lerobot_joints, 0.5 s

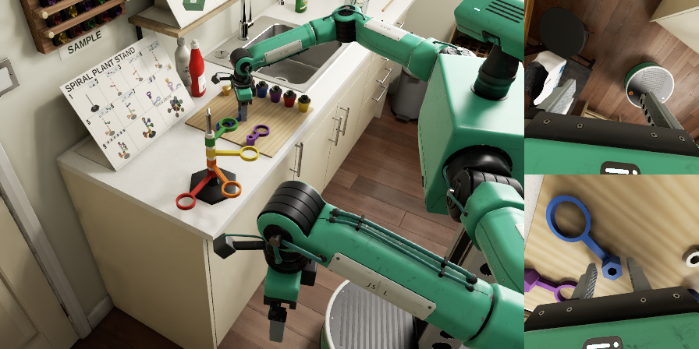R joints 89 44 -105 74 -86 75 6, 697 -356 32, 0 0 -100, 39 -92 0, 48. L joints 5 108 10 104 111 -100 16, 436 546 335, 0 0 -100, 0 -100 0, 110. Torso joints 694. Base. Camera 415 933 979, 11 -72 -69, -98 -18 3
{"right_j1.pos": 89.3, "right_j2.pos": 44.0, "right_j3.pos": -104.7, "right_j4.pos": 73.6, "right_j5.pos": -86.2, "right_j6.pos": 75.0, "right_j7.pos": 6.4, "right_grip.pos": 43, "left_j1.pos": 5.4, "left_j2.pos": 107.8, "left_j3.pos": 10.2, "left_j4.pos": 103.6, "left_j5.pos": 111.3, "left_j6.pos": -100.3, "left_j7.pos": 16.4, "left_grip.pos": 100, "t1.pos": 693.9, "forward.pos": 0.0, "left.pos": 0.0, "turn_left.pos": 0.0}

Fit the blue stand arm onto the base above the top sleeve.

{"right_j1.pos": 89.3, "right_j2.pos": 44.0, "right_j3.pos": -104.7, "right_j4.pos": 73.6, "right_j5.pos": -86.2, "right_j6.pos": 75.1, "right_j7.pos": 6.3, "right_grip.pos": 1, "left_j1.pos": 5.4, "left_j2.pos": 107.8, "left_j3.pos": 10.1, "left_j4.pos": 103.6, "left_j5.pos": 111.3, "left_j6.pos": -100.3, "left_j7.pos": 16.4, "left_grip.pos": 100, "t1.pos": 694.0, "forward.pos": 0.0, "left.pos": 0.0, "turn_left.pos": 0.0}
